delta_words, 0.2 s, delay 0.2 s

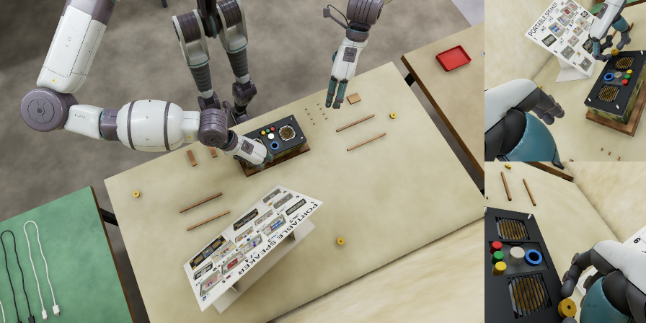R 17 1109 364, -2 100 -1, 93 2 -36, 12, tips 18 35 133, 34 81 136, 9 55 89. L 288 993 588, 1 100 0, 19 0 98, 119, tips 21 14 152, 29 -129 154, 6 -130 155. Base. Camera 1185, -1 95 31, 100 1 0

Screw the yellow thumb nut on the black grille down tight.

R right 0 close 12t494510499i504489499m500500500 L right 0t500500500i500500500m500500500 B500500500
